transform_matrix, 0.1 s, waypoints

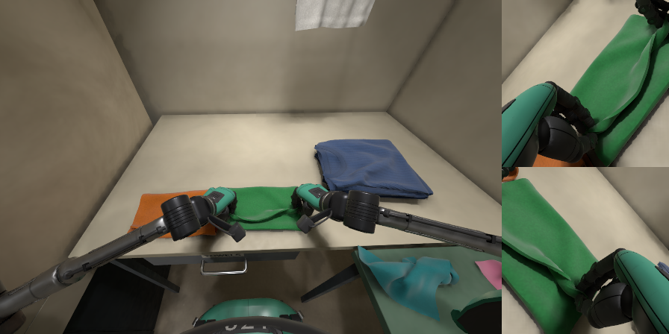R 378 -169 879, 8 2 -100, 95 29 9, 2, tips 17 43 122, 21 61 126, 4 60 125, -13 58 122, -28 59 109. L 374 48 880, 8 -4 -100, -91 41 -9, 7, tips 15 -36 124, 21 -59 126, 4 -57 125, -13 -59 122, -27 -59 110. Base. Head -3 41. Camera 119 -4 1344, 70 -4 -72, -5 -100 0
right matrix: -0.289 0.954 0.084 0.378 0.957 0.288 0.018 -0.169 -0.007 0.086 -0.996 0.879; gripper: 0.002; thumb: 0.017 0.043 0.122; index: 0.021 0.061 0.126; middle: 0.004 0.060 0.125; ring: -0.013 0.058 0.122; little: -0.028 0.059 0.109
left matrix: -0.415 -0.906 0.081 0.374 -0.910 0.413 -0.042 0.048 0.005 -0.091 -0.996 0.880; gripper: 0.007; thumb: 0.015 -0.036 0.124; index: 0.021 -0.059 0.126; middle: 0.004 -0.057 0.125; ring: -0.013 -0.059 0.122; little: -0.027 -0.059 0.110
base: 0.000 0.000 0.000
head: -0.049 0.720

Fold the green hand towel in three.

right matrix: -0.290 0.953 0.085 0.373 0.957 0.289 0.016 -0.170 -0.010 0.086 -0.996 0.879; gripper: 0.025; thumb: 0.014 0.027 0.124; index: 0.021 0.065 0.125; middle: 0.004 0.065 0.125; ring: -0.013 0.066 0.122; little: -0.027 0.068 0.109
left matrix: -0.414 -0.906 0.081 0.369 -0.910 0.412 -0.042 0.050 0.005 -0.091 -0.996 0.880; gripper: 0.021; thumb: 0.014 -0.029 0.125; index: 0.021 -0.064 0.125; middle: 0.004 -0.064 0.125; ring: -0.013 -0.065 0.122; little: -0.027 -0.066 0.109
head: -0.048 0.719
